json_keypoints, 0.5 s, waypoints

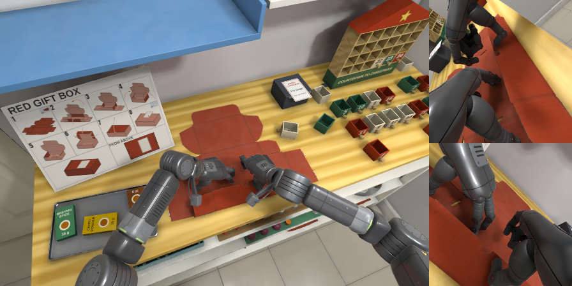R 530 -91 42, 16 4 -99, 95 26 17, 29, tips 16 17 106, 16 78 107, 6 44 75, -10 41 66, -21 39 60. L 541 21 15, 7 -2 -100, -12 99 -3, 96, tips 15 13 122, 23 -106 124, 6 -107 125, -10 -40 66, -22 -39 60. Base. Camera 188 117 795, 55 -14 -83, -22 -97 2
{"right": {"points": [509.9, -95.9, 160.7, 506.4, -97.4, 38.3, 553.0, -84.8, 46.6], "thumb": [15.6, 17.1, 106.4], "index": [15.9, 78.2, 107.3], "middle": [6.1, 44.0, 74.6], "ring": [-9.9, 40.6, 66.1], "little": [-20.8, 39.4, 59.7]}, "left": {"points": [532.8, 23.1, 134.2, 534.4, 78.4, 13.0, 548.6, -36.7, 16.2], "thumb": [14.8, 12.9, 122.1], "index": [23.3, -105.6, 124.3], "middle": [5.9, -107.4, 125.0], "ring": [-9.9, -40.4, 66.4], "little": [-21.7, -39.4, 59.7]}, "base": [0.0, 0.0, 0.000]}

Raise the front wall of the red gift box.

{"right": {"points": [448.4, -100.4, 182.2, 443.6, -102.2, 59.6, 492.4, -89.0, 68.2], "thumb": [15.6, 15.1, 106.4], "index": [15.7, 78.0, 108.1], "middle": [6.1, 44.0, 74.7], "ring": [-10.0, 40.2, 65.6], "little": [-21.3, 39.4, 59.7]}, "left": {"points": [533.9, 23.2, 119.0, 533.6, 78.8, -0.6, 547.3, -29.8, -1.0], "thumb": [15.0, 8.1, 123.3], "index": [23.1, -105.7, 124.2], "middle": [6.4, -92.2, 128.0], "ring": [-10.0, -40.4, 66.3], "little": [-20.6, -38.8, 59.4]}, "base": [-0.1, 0.0, 0.000]}
